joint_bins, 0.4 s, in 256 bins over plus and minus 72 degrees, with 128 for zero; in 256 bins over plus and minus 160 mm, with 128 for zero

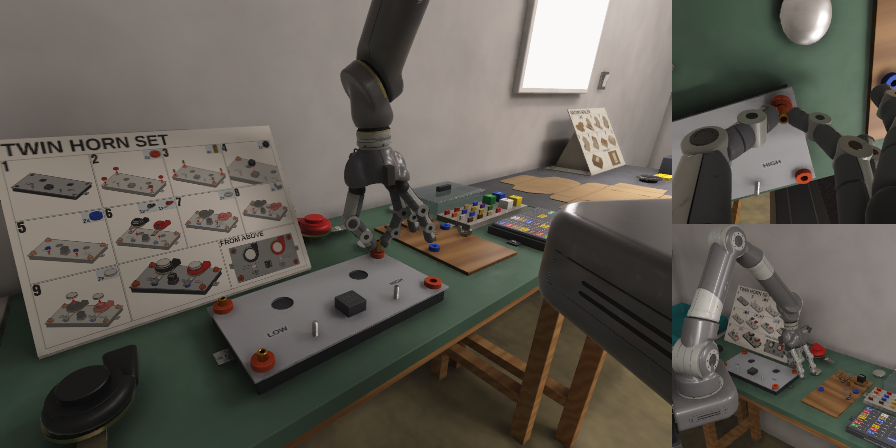R joints -46 34 -17 113 -3 42 93, 488 233 67, 2 -9 -100, 20 -98 9, 7, tips 0 -17 175, 30 94 176, 0 13 178, -30 95 176. Torso joints 759. Camera -110 383 327, 93 -10 -36, -11 -99 0

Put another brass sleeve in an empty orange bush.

128 129 128 128 129 126 128 0 128 128 128 128 128 128 128 128 128 128 128 128 128
